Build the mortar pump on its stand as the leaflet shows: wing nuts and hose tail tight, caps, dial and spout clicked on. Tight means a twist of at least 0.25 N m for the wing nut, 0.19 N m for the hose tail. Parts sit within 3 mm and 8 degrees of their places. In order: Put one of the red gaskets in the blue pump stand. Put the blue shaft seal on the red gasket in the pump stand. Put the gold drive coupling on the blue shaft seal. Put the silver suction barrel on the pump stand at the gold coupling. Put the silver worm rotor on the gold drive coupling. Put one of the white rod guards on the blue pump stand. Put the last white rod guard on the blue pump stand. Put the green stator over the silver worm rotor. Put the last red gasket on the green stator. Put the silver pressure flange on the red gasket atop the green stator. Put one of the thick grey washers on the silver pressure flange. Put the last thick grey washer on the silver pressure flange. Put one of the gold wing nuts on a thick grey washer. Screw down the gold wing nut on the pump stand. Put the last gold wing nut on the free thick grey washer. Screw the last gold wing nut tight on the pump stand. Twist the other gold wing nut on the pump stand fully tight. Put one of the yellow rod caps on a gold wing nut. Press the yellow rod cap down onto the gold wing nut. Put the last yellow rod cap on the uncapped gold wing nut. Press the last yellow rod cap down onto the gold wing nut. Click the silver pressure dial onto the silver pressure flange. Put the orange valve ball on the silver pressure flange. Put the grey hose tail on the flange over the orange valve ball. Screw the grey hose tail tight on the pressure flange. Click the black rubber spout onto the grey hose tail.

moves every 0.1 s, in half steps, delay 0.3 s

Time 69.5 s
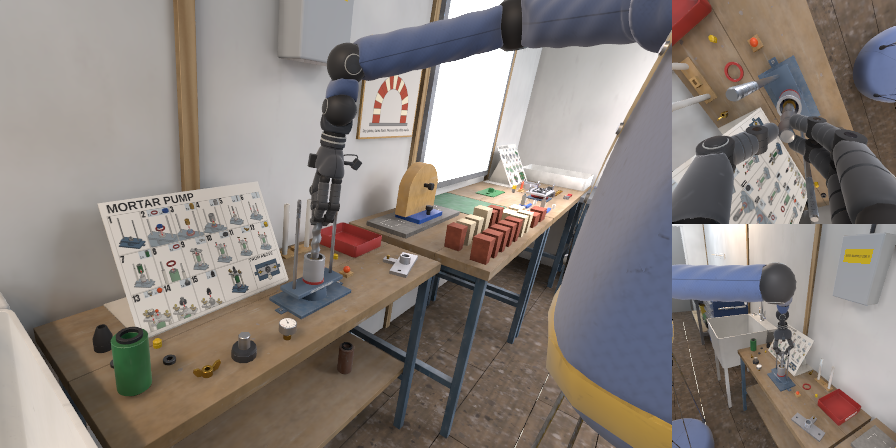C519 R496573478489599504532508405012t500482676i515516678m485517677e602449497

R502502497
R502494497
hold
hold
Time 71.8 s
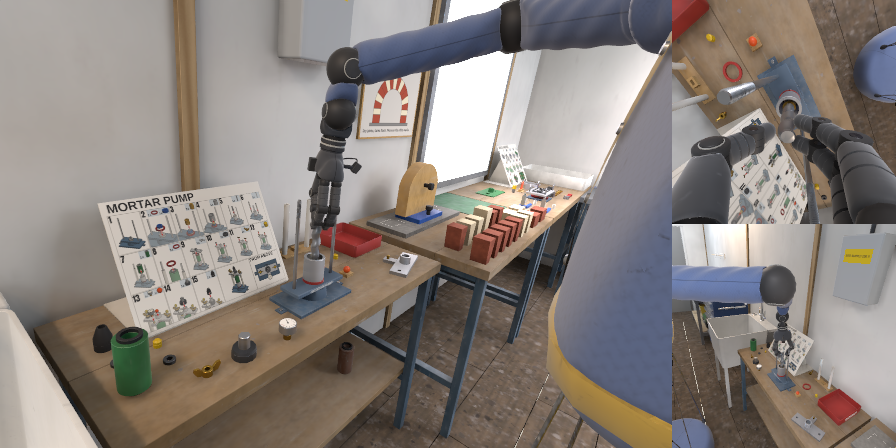C519 R495575478489599504532508405022t500477676i515522678m485521678e602450497

R500418496
R502396497e518450496
R501380503501500503500e526442494
R503382515499502506500e540452495
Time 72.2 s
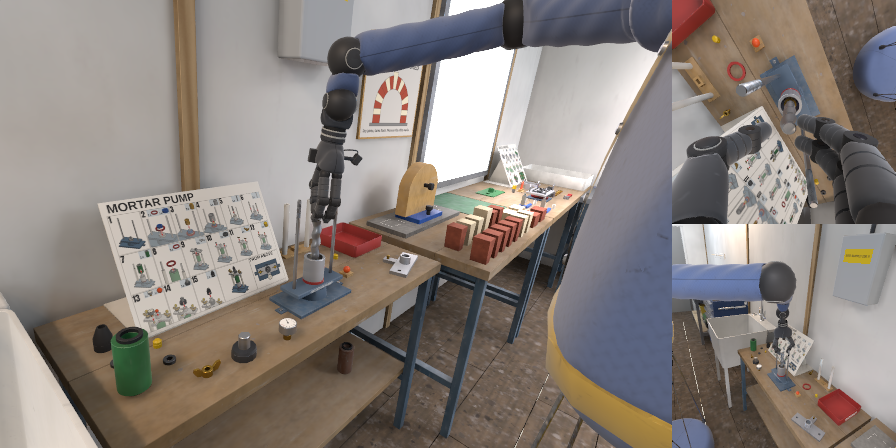C519 R495568478489599505532508405032t500472677i515527678m485526678e603448497

R506410547497504517500
R506454579495506529500
R509512597493506537500
R510554600491506541500
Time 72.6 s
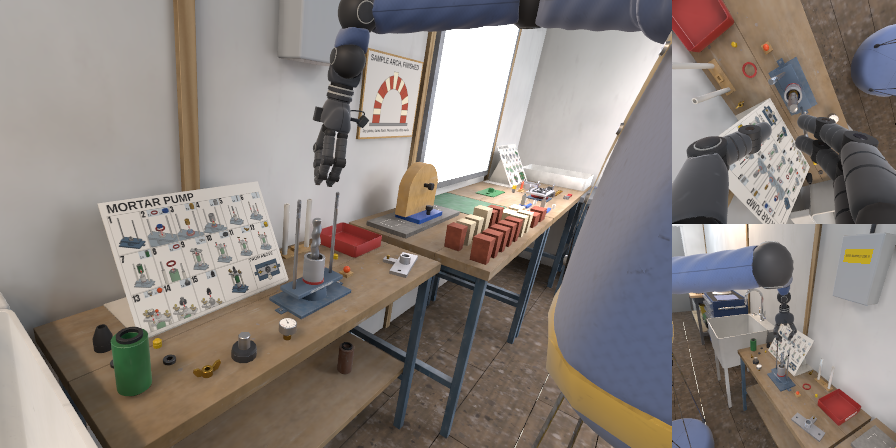C519 R495543481484599505530509405032t500472677i515527678m485527678e610437496

R507574601491506541500e614580494
R505578600491508543500e601576488
R507578596491508543500
R511578598491506543500
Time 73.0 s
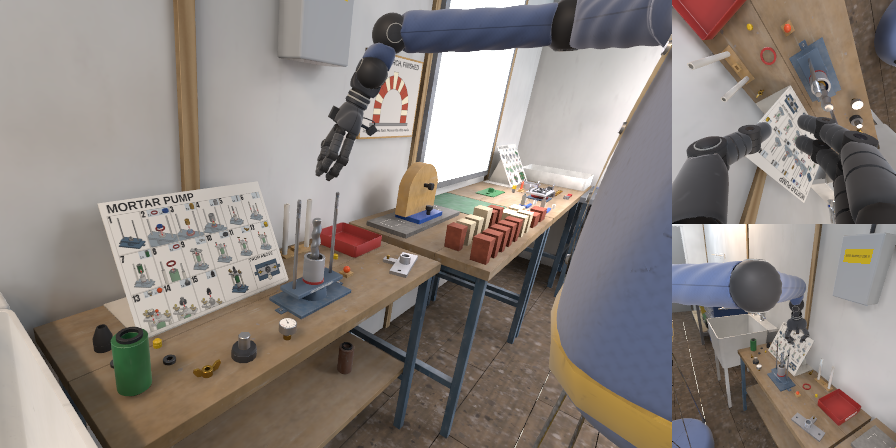C519 R496548501460592500523510403032t500472677i515527678m485527678e634447497

R512580601493506544500
R512582601491508543500
R511578594491506541500e503564495
R507570585492506539500e482566499
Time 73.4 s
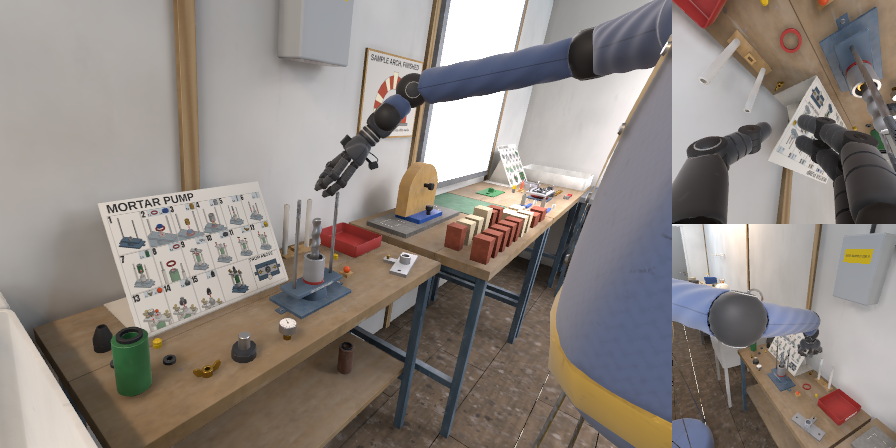C519 R497565523435576496516509402032t500472677i515527678m485527678e650461495

R507564577494506535500e470576499
R508560571493504533500
R506558566494504531500
R508564560494504527500
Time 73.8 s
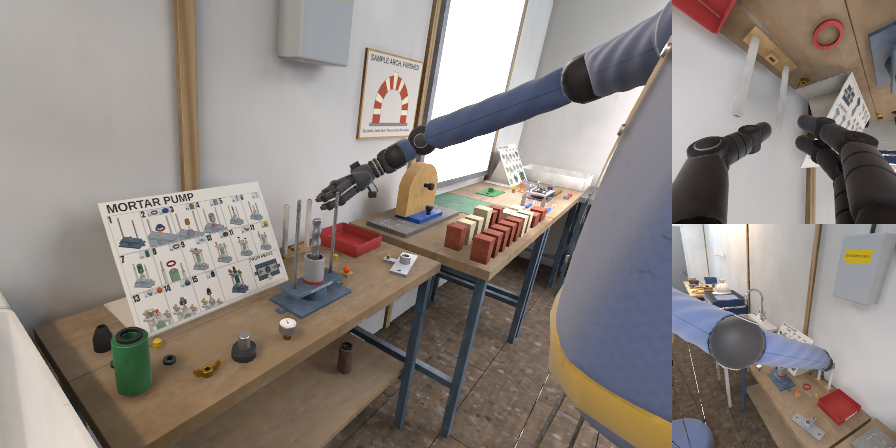C519 R498581543417555494511505401032t500472677i515527678m485527678e651475494

R505570551493504524500
R505566535496504519500
R503554515499502511500
R502530501
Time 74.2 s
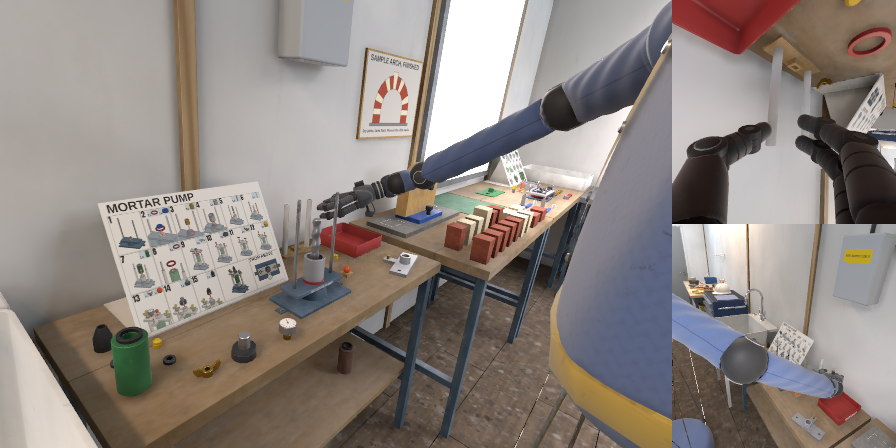C519 R499593558408537492509501400032t500472677i515527678m485527678e643492493

R500512496
hold
hold
hold
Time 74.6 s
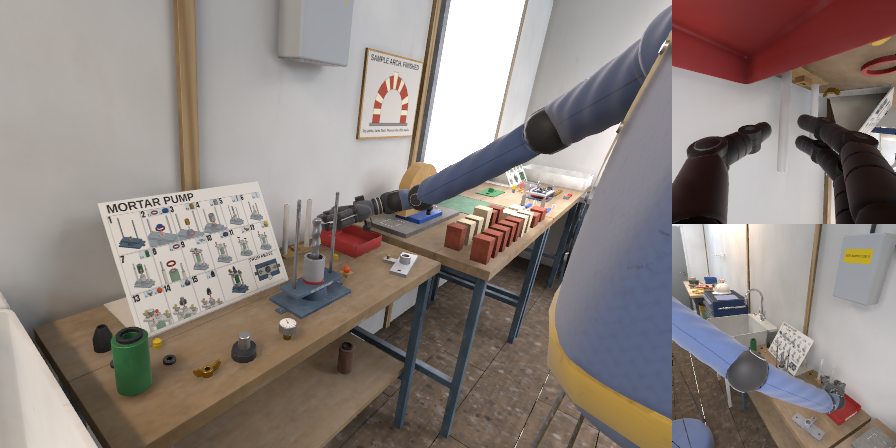C519 R499603562405531491509500400032t500472677i515527678m485527678e635507490

hold
hold
R498494495
hold
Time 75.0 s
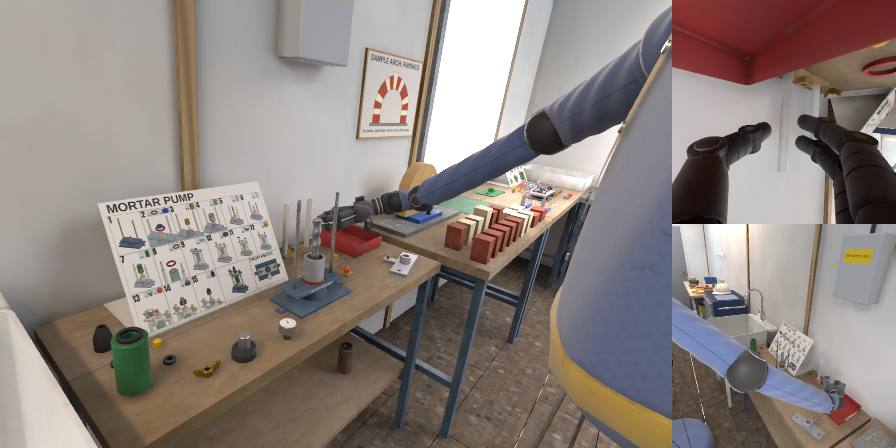C519 R499603562405531492508500400032t500472677i515527678m485527678e635507489

R499494497
hold
hold
R485502494e488524498
R468506491500502500500e473528499
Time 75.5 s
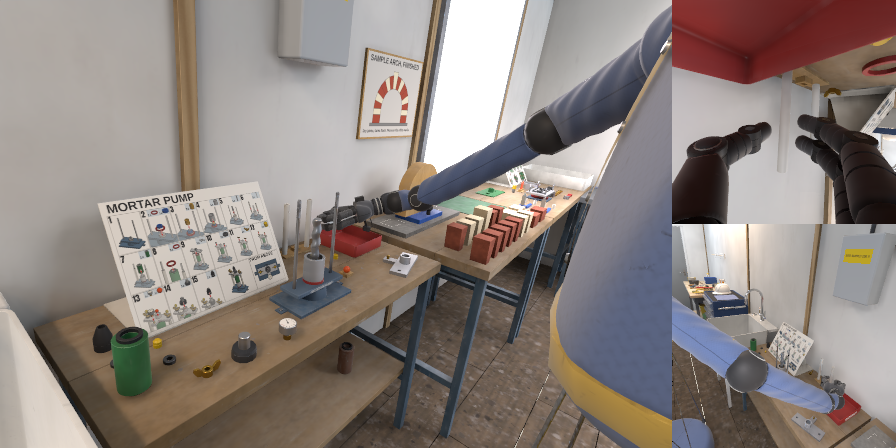C519 R499603562405531492508500400032t500472677i515527678m485527678e635507489

R462504490
R462494494
R466498495
R471496495
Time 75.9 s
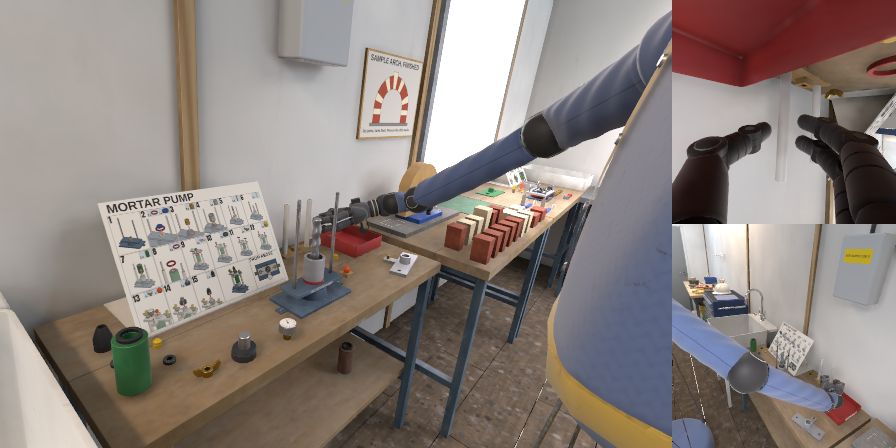C519 R496605561405531493508500400032t500472677i515527678m485527678e633509490

R482494495
R495494497
hold
hold
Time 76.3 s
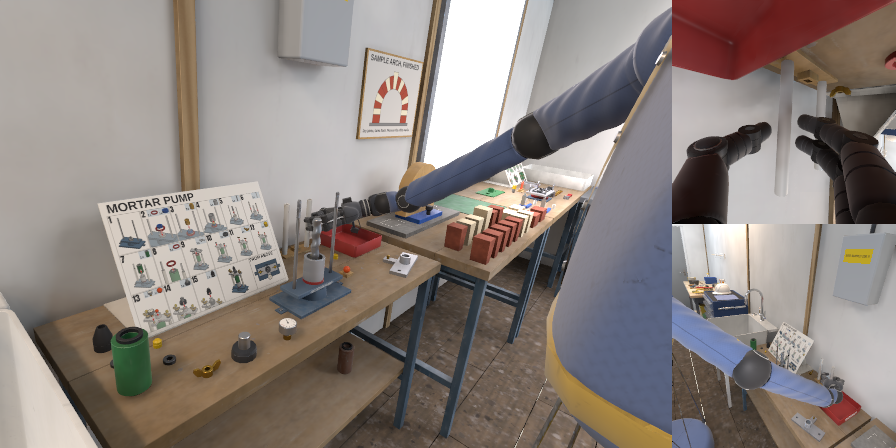C519 R488605560405531493507500400032t500472677i515527678m485527678e628511490

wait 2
Rt500506500i500494500m500496500
hold
Rt500506500i500494500m500496501
Rt500506500i500494500m500496501
Rt500506500i500494500m500495500
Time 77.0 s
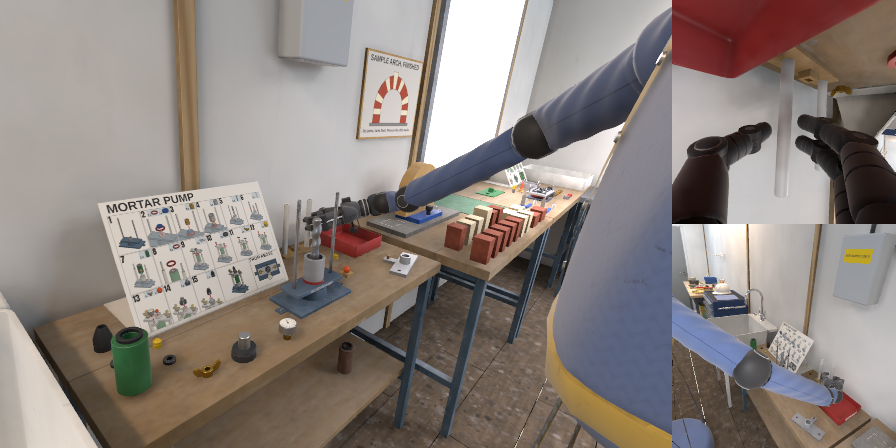C519 R487605560405531493507500400030t500473677i515526678m485526678e628511490

Rt500506500i500494500m500494500
Rt500500499i500499499m500494499
Rm500494500
Rt500506498i500494498m500498499
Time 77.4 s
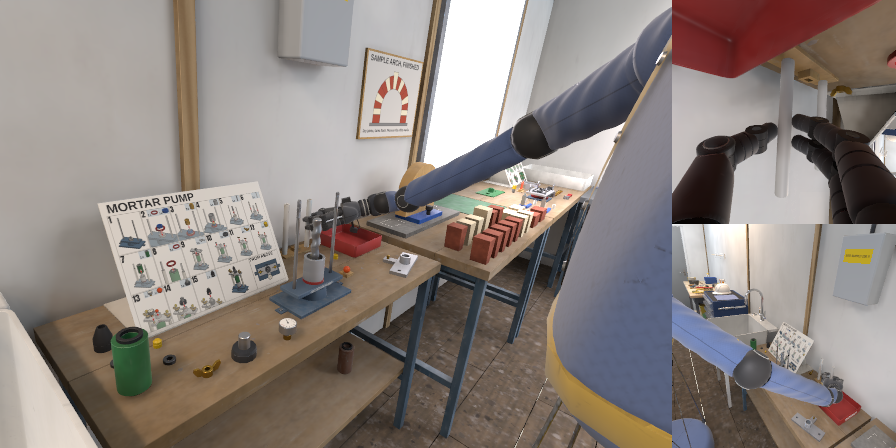C519 R487605560405531493507500400016t500481677i515519679m485521679e628511490

Rt500511497i500492498m500497498
Rt500514495i500491497m500495497
Rt500512496i500490497m500493497
Rt500510496m500492497
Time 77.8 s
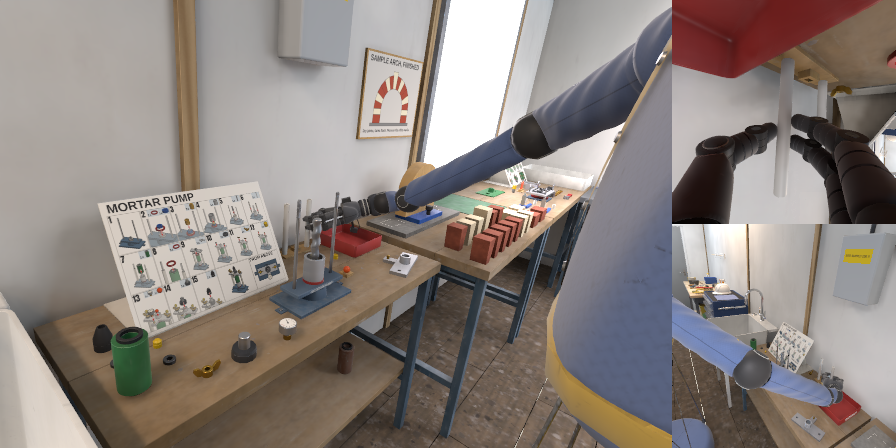C519 R487605560405531493507500400014t500481677i515518678m485516679e628511490

hold
R499492497
R499478497
R499460497
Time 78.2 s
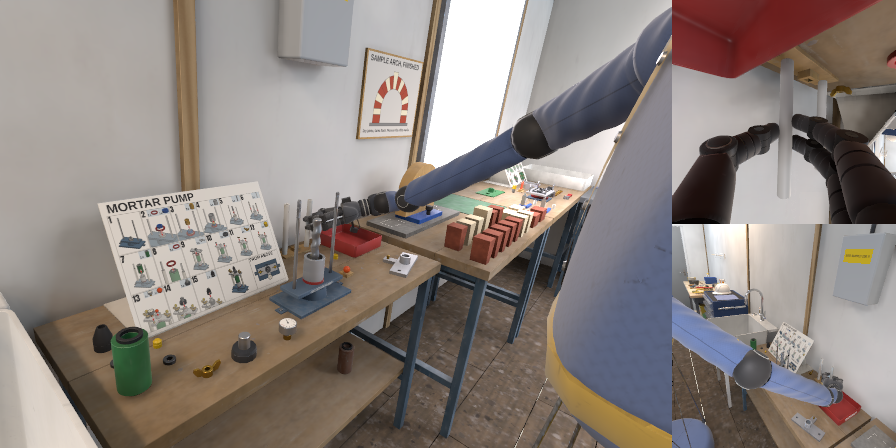C519 R487605560405531493507500400011t500484676i515518679m485517678e628511490

R500446496
R502442497
R501440498
R499440493
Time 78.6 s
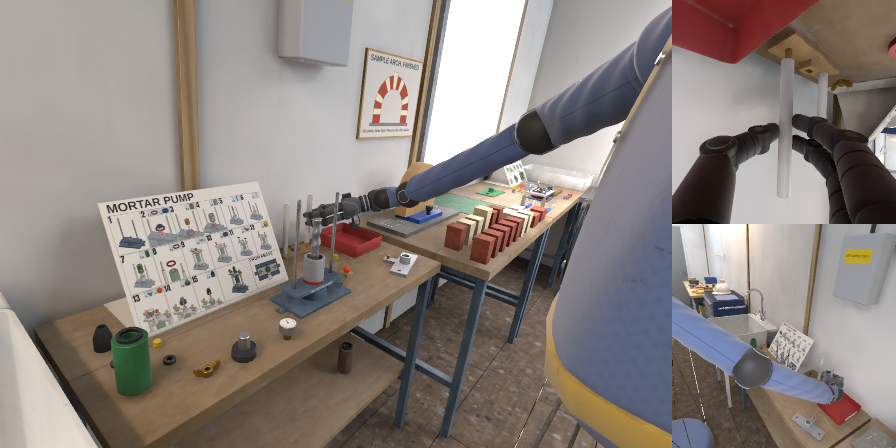C519 R487600560405531493507500400011t500484676i515518679m485517678e630508490

R500428479
R500418459e537452507
R500414431
R500424403
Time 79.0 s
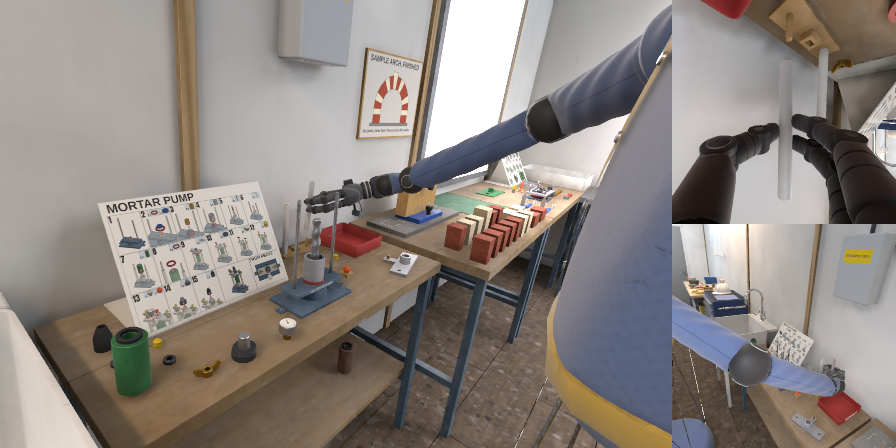C519 R487588560405531494507500400011t500484676i515518679m485517678e635500492

R499430392
R498432391
R497434392
R499434389e542474491
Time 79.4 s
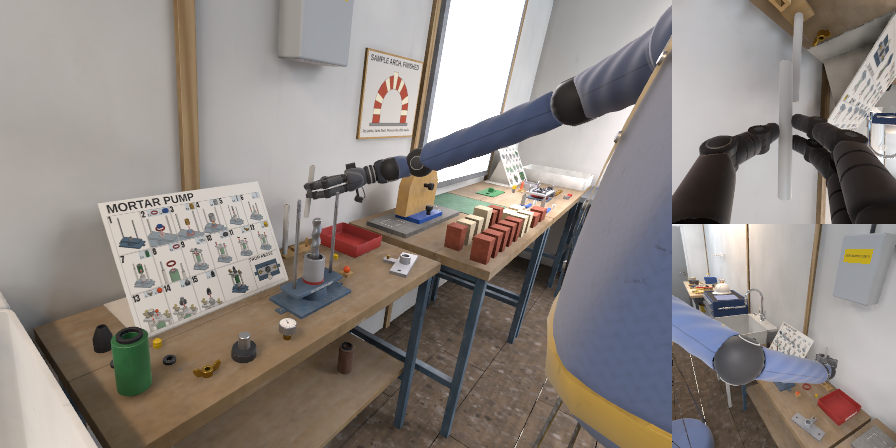C519 R487571543405531494506500400011t500484676i515518679m485517678e649488493

R499432389498496499500e536470493
R499430389
R498432391
R499432389
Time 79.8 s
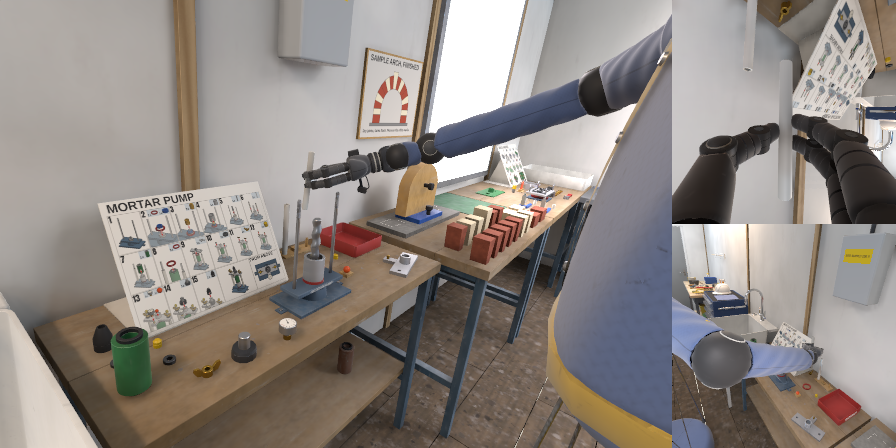C519 R487557520405531494506500400011t500484676i515518679m485517678e661481490

R498432391
R498436391
R498434391e516480495
R498436391
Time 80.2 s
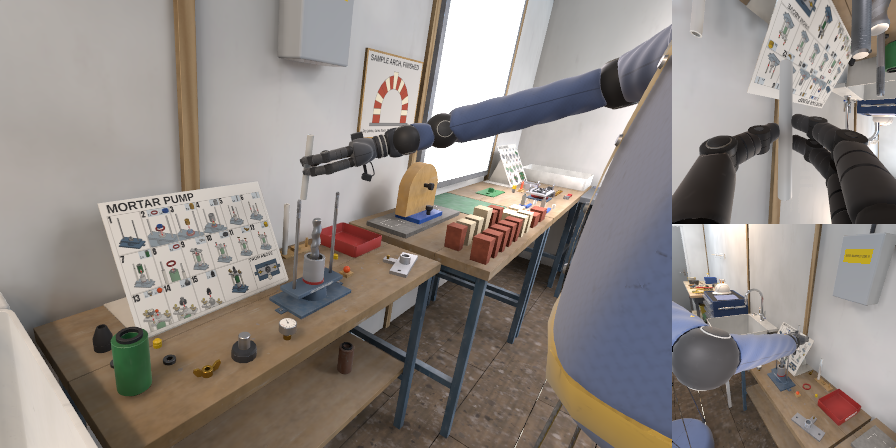C519 R487543496405532493507500400011t500484676i515518679m485517678e669476488

R498448398499496502500
R499470409
R498500446
R499526481
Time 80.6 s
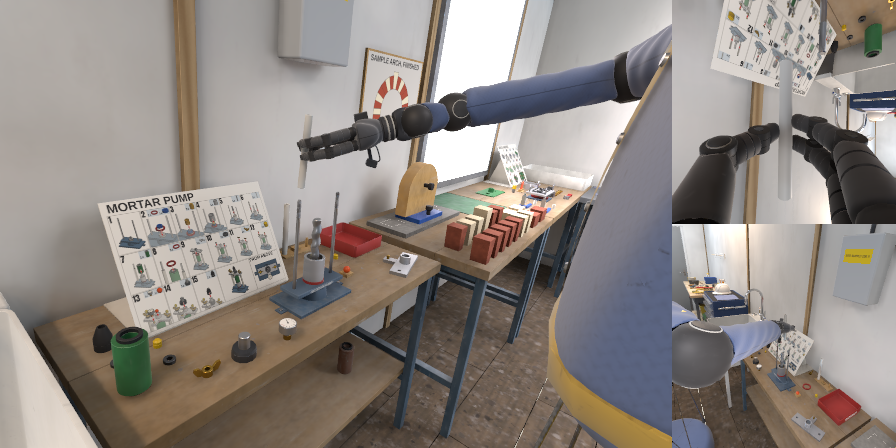C519 R486530473405532493507500400011t500484676i515518679m485517678e672473487

R499528497
R501518498
hold
hold
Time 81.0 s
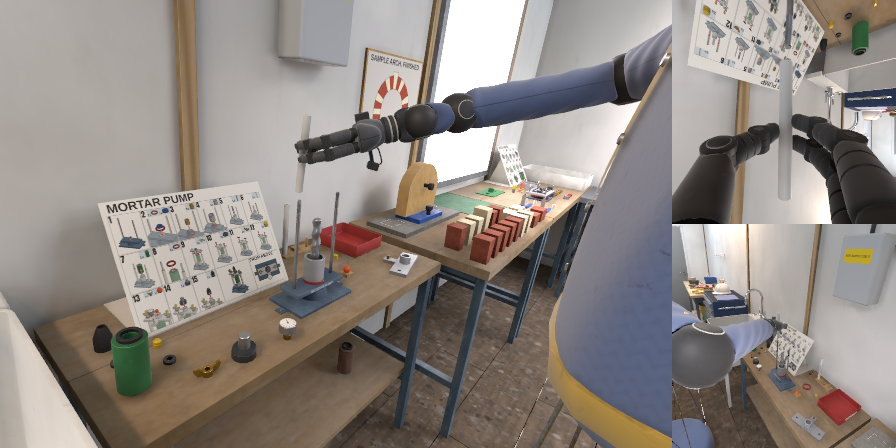C519 R486532464405531492509499400011t500484676i515518679m485517678e671474487

hold
hold
R503504495
R506510494t500509497i500489496m500491497
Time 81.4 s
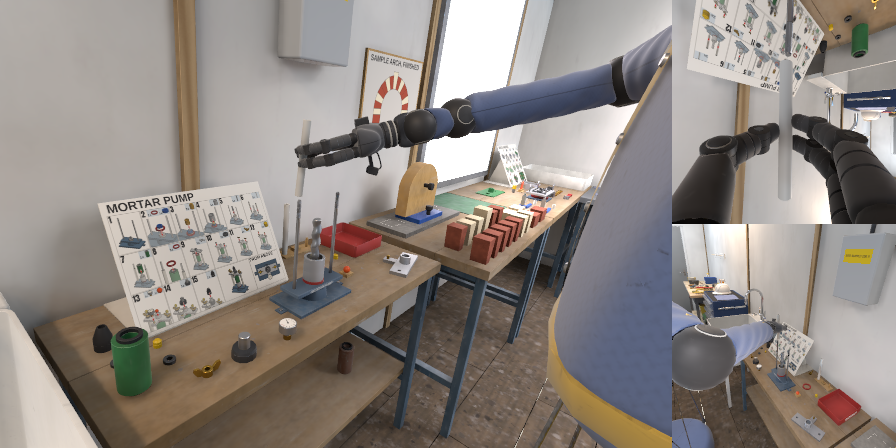C519 R486533464405531491509499400011t500484676i515518679m485517678e671475487

hold
R502500497
hold
hold
hold
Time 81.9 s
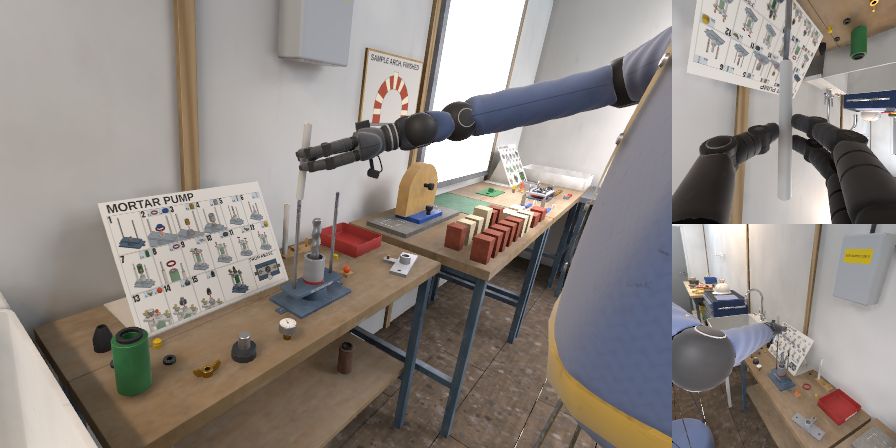C519 R487535464405531491509499400011t500484677i515518679m485517678e671475487

hold
R500498496
R500502496
R500504496
R499506497
R499508497
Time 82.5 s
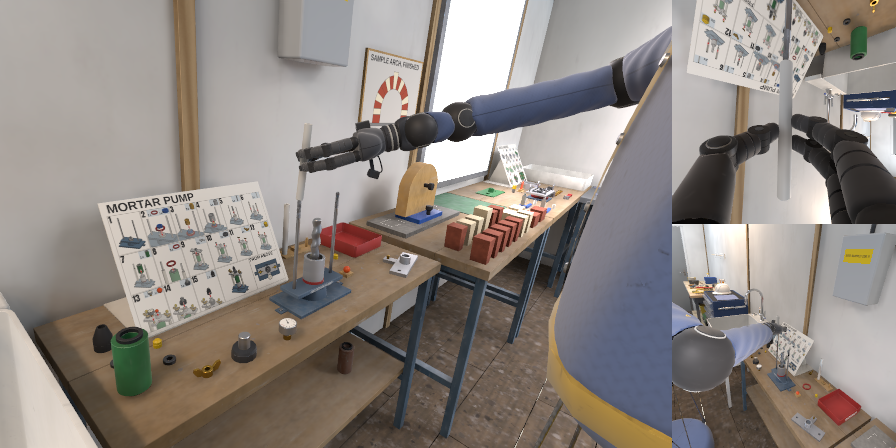C519 R487535464405531491509499400011t500484677i515518679m485517678e671475487

R500508496
R502508497
hold
hold
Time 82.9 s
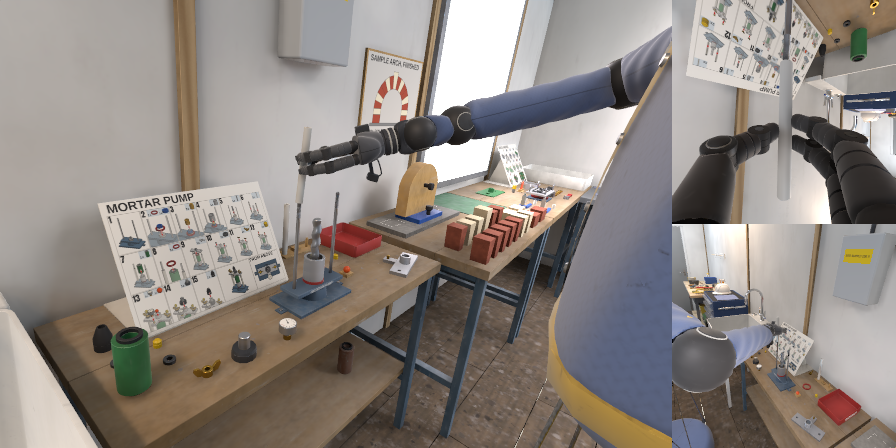C519 R487537464405531491509499400011t500484677i515518679m485517678e671476487

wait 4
R500498496
hold
hold
hold
R496508500498502492500
R492520502494504487500
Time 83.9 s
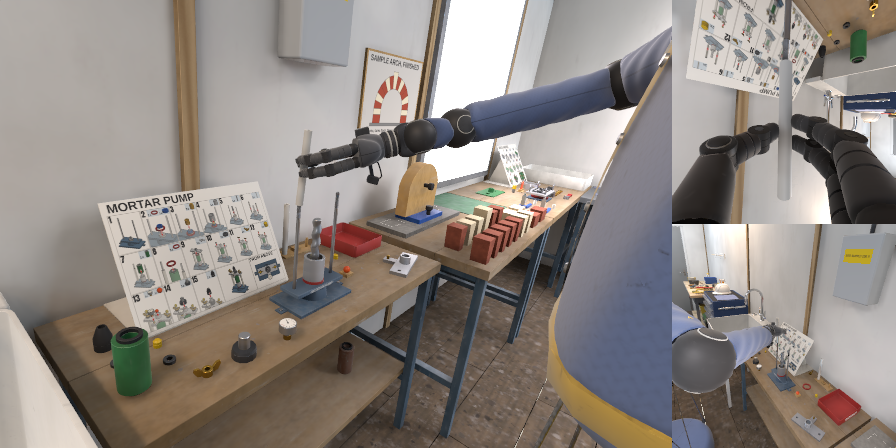C519 R487539464405531491509499400011t500484677i515517679m485517678e670477487

R491530500496514491500
R496536495498524495500e481514505
R499540493501530498500e478520506
R500538491500532500500
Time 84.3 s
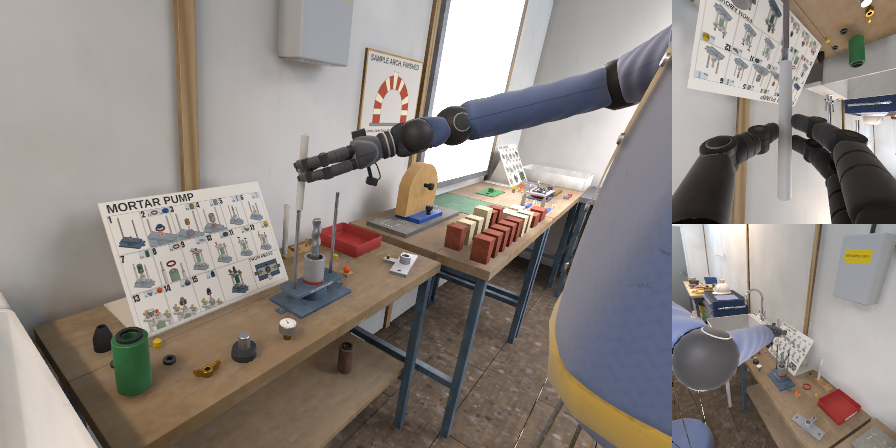C519 R486542464407536493506496400011t500484677i515517679m485517678e669477488

R500542491500534500500
R500542491502534501500
R499540493502534501500
R499540493502534501500
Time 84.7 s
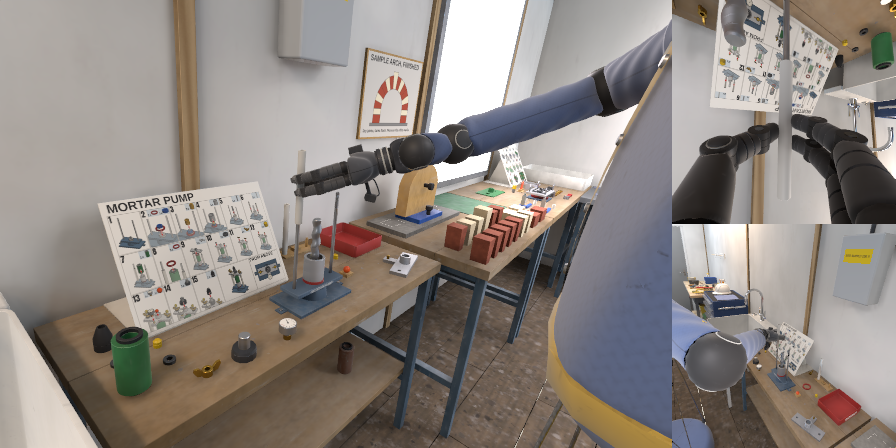C519 R485551464408537513484495401011t500484677i515517679m485517678e663481489

R498542492502534501500
R498544492500534500500
R498548492500532500500e430584490
R499554493502528501500e431588484
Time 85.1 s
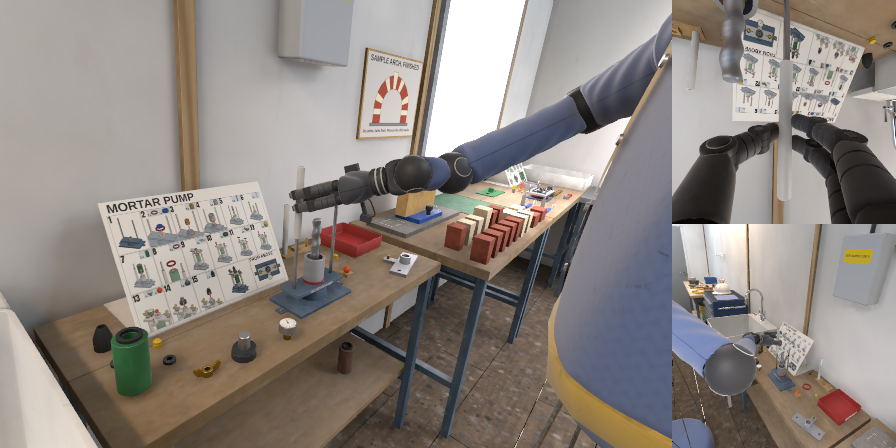C519 R485559464413537532464496407011t500484677i515517679m485517678e654493490

R501566494502518501500e449576480
R502572497e471556481
R504574498e480546482
R502572497502502501500e486540485
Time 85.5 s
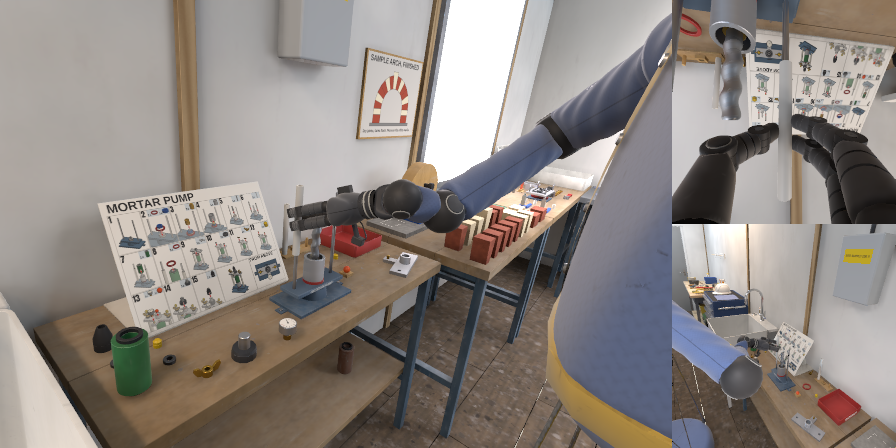C519 R485572463422538550444495417011t500484677i515517679m485517678e640509489

R501558498e488530489
R500542496e493520492
R500526496e496510495
R501512498
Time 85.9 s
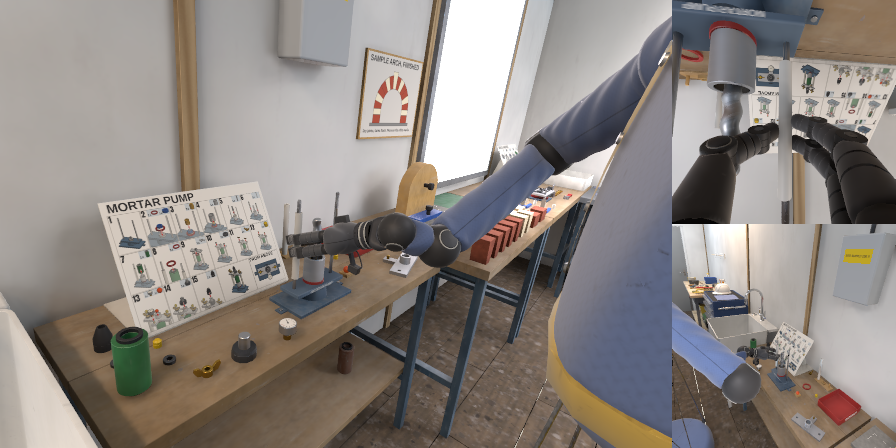C519 R486587463423537552442496418011t500484677i515517679m485517678e635520485

R501504498
hold
hold
Rt500507498i500492497m500494498
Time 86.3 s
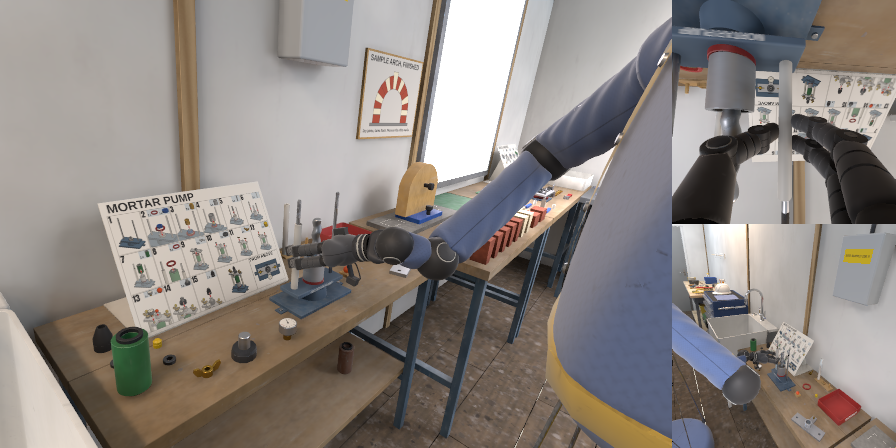C519 R486594463423537553442496419011t500484677i515517679m485517678e633523484

Rt500502499i500497499m500498499
Rt500499500i500501500m500501500
Rt500498500i500502500m500502500
Rt500497500i500503500m500503500
Rt500496500i500504500m500504500
Rt500491500i500507500m500508500
Rt500493500m500505500
Ri500503500m500503500
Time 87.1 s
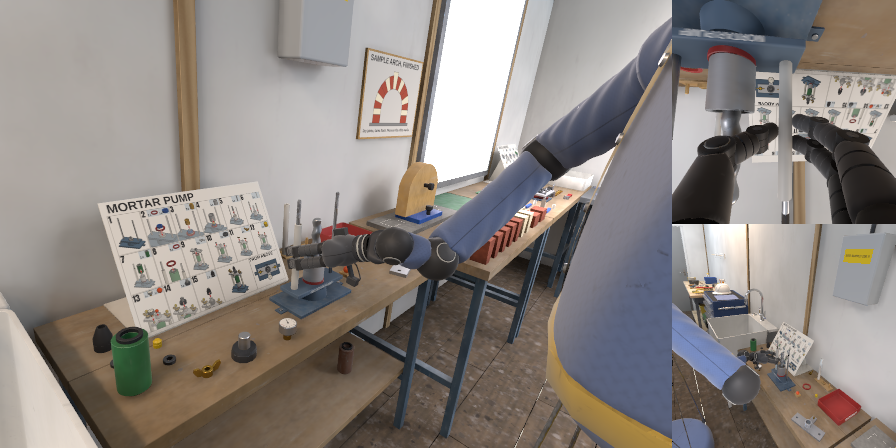C519 R486594463423537553442496419016t500481677i515520679m485519678e633523484

Ri500501499
Ri500500499
hold
hold
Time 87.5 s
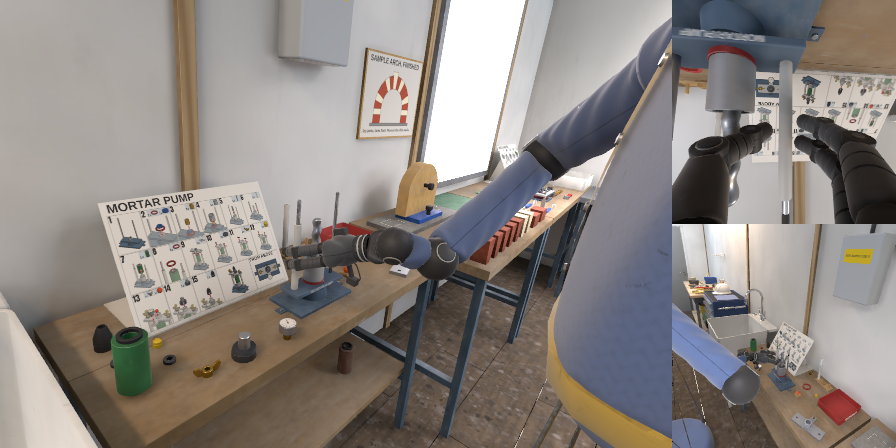C519 R486594463423537553442496419030t500473677i515526678m485525678e634523484

R516496484t500499500i500501500m500501500
R535494474
R554484478501498498500
R568478493501496498500
R579488522500492500500e591432510
R587500549500488500500e609406511
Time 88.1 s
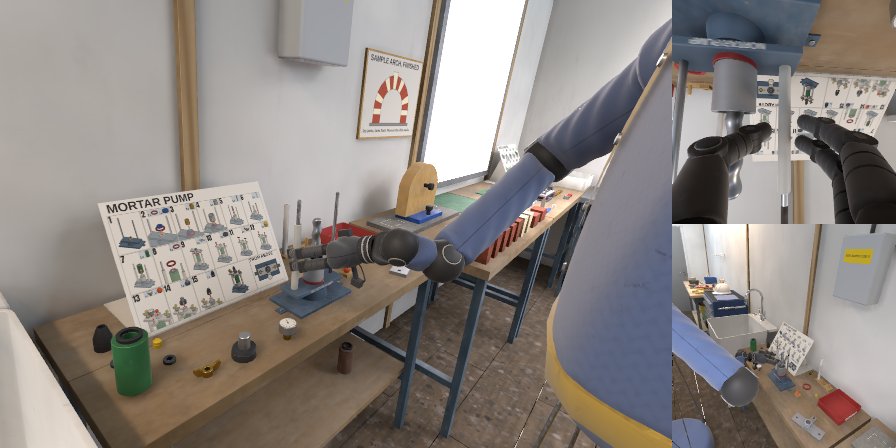C519 R489594461423537552442496418032t500472677i515526678m485526678e636524483

R594506565500484500500e621398502
R598508570501482498500e624398492
R596506573501482498500e616404483
R594508581501482498500e604408479
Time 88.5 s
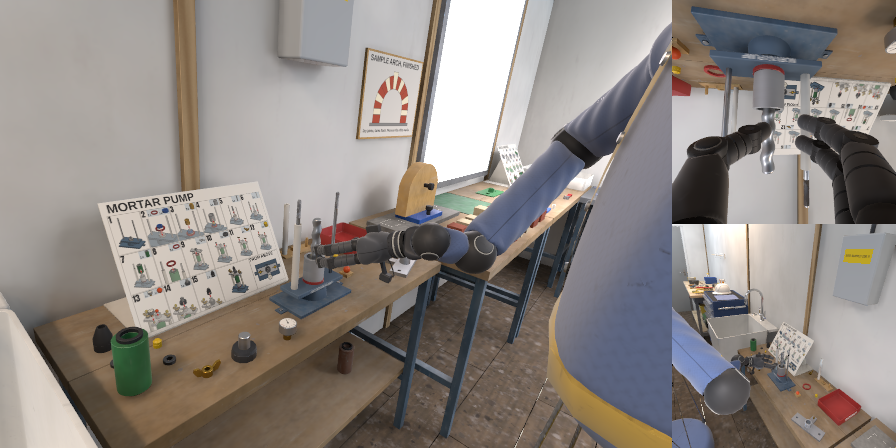C519 R506591465421538549446496416032t500472677i515527678m485526678e654512484

R570510595500480500500
R539512610502478501500
R494512612502478501500
R452510604502480501500
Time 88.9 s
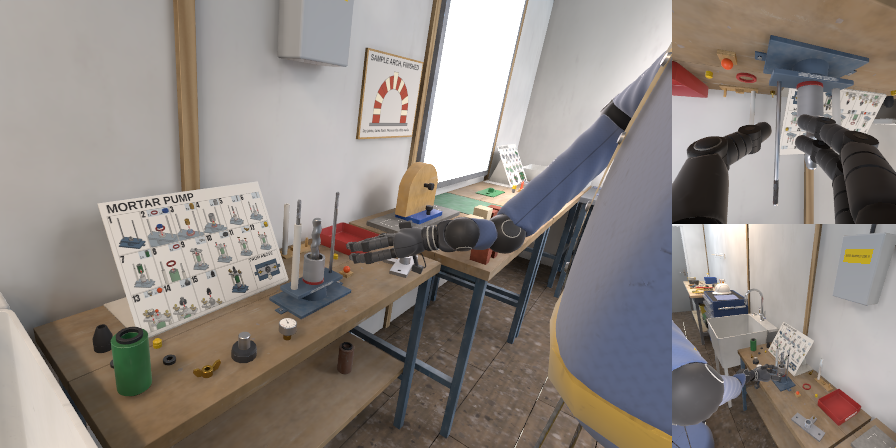C519 R526593481416538539457498410032t500472677i515527678m485526678e677493481

R422506592502484501500e441514526
R410504578502488501500e423524530
R404502572502490501500e417528529
R405502570502490501500e413528527
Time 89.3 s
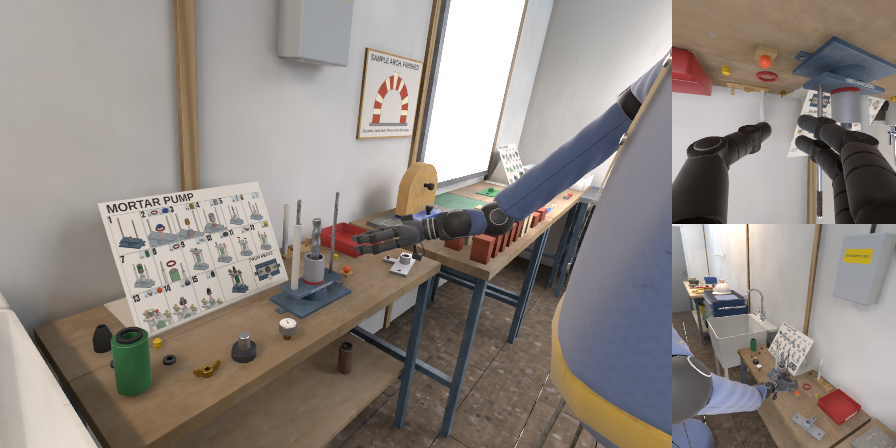C519 R526597504410536526472498404032t500472677i515527678m485526678e680488481

R404502572503488502500e408532524
R402504571502490504500e401538520
R411504564503492502500e406534516
R419502558503492502500e411532511
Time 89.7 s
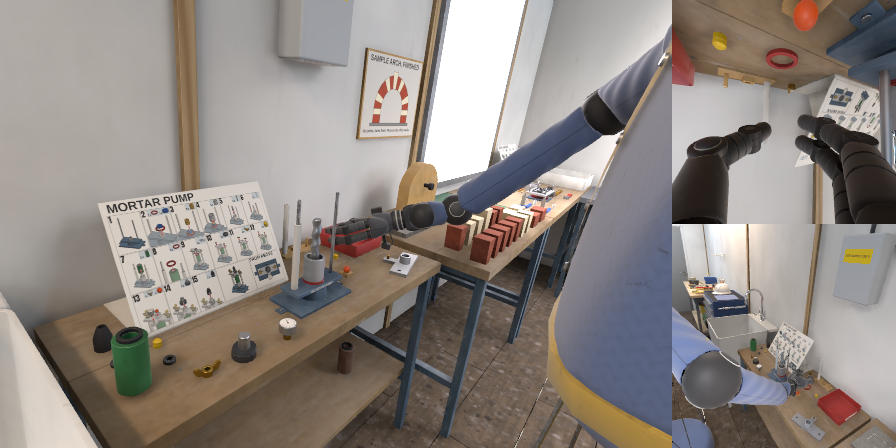C519 R506598521408534517481499402032t500472677i515527678m485526678e663493487

R446508538502496501500e433530505
R473518519
R492514507502500501500
hold
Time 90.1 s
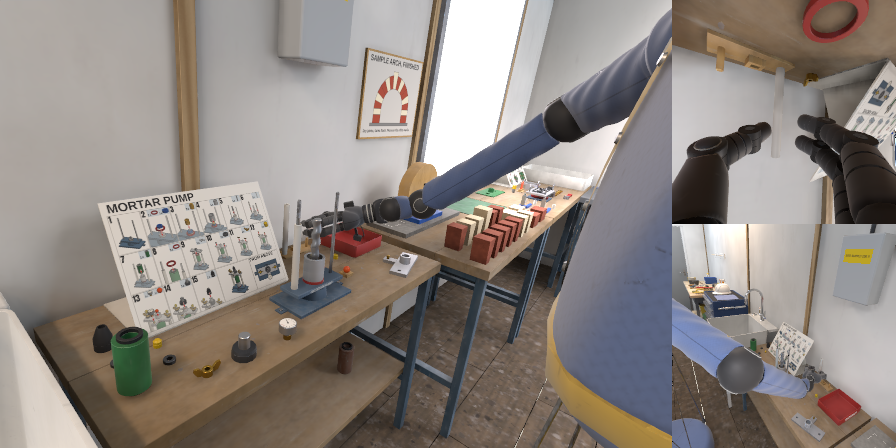C519 R486600537406531510490500401032t500472677i515527678m485526678e643499491

hold
R500496496
hold
R486500497
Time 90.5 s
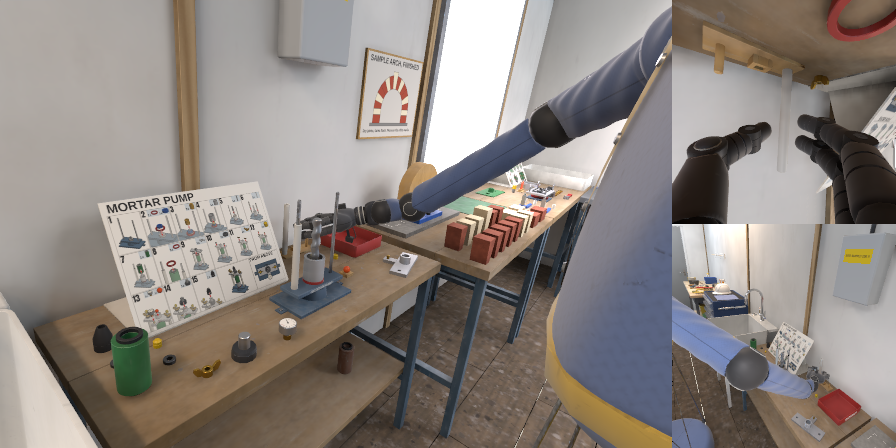C519 R482603540405531509491500400032t500472677i515527678m485526678e637503491

R470506499498502499500
R462506499
R460502498
R465498501
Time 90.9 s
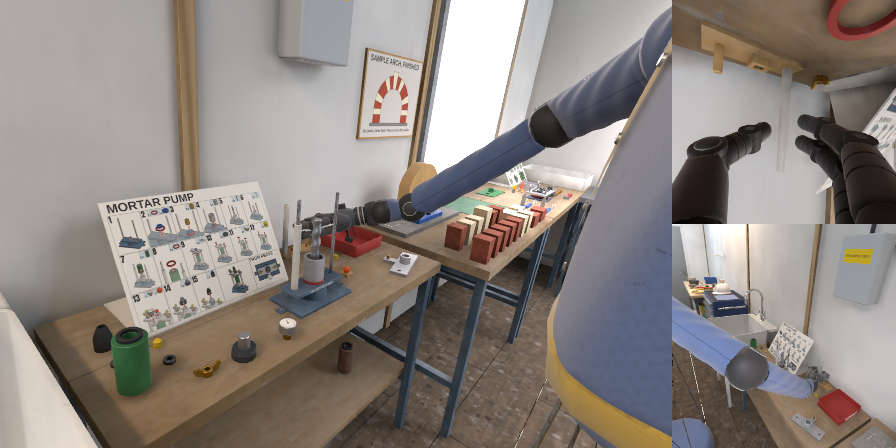C519 R481603539405531509491501400032t500472677i515527678m485526678e636503491

R468496500
R481496501
hold
hold
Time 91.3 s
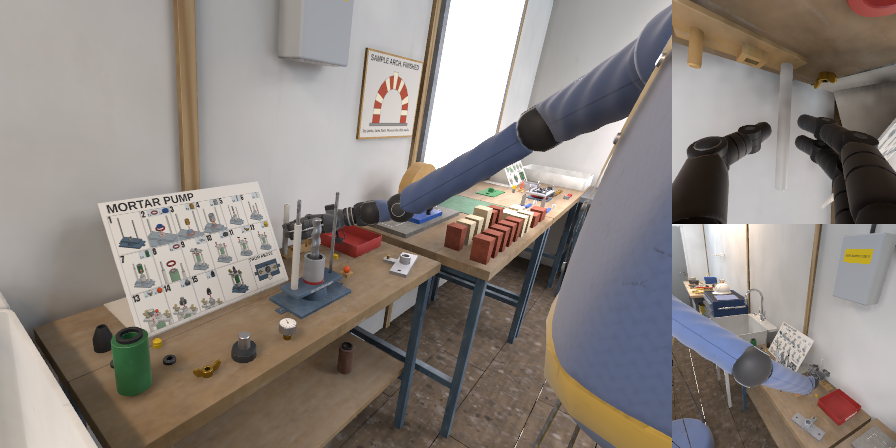C519 R473605540405531509490500401032t500472677i515527678m485526678e630506491

R500494496
hold
R499496497t500506500i500495500m500494500
hold
Rt500506500i500495500m500494500
